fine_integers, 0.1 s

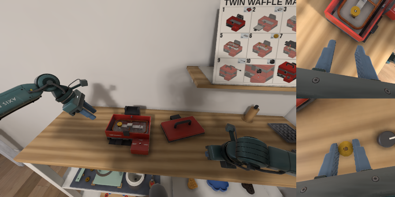R 385 -248 51, 44 2 -90, 3 -100 -1, 25. L 484 296 157, 19 -45 -87, -92 -39 0, 36. Base. Head 4 36. Camera 116 6 524, 81 6 -58, 7 -100 0
38502,-24781,5075,-30412,-363,-7037,2502,48389,29579,15718,23297,-15426,6121,3561,0,0,0,730,6207

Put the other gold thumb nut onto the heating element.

39079,-20336,8175,-30370,-628,-7025,11,48415,29604,15694,23295,-15423,6120,3561,9,2,0,730,6236
